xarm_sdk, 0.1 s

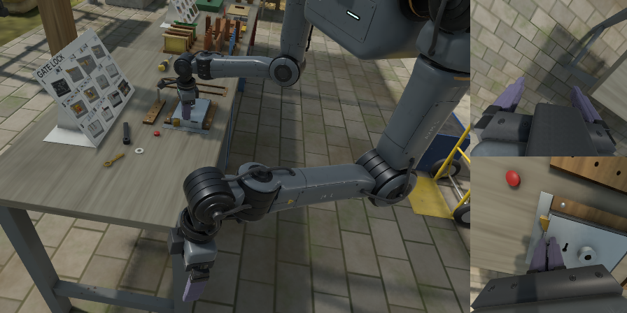R 295 -473 49, 0 0 -100, 3 -100 0, 8. L 440 253 179, 18 0 -98, 0 -100 0, 94. Base. Camera 507 589 761, -29 -71 -64, -95 30 10
right.set_servo_cartesian([295.4, -473.0, 49.4, 179.8, 0.1, 1.6])
right.set_gripper_position(74)
left.set_servo_cartesian([440.3, 252.5, 178.6, 179.9, -10.1, 0.0])
left.set_gripper_position(850)
base.move(0.0, 0.0, 0.0)

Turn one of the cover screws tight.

right.set_servo_cartesian([296.2, -472.5, 50.4, 180.2, -0.3, -25.4])
right.set_gripper_position(0)
left.set_servo_cartesian([440.2, 252.7, 178.8, 179.9, -10.1, 0.0])
base.move(-0.1, -0.2, 0.0)
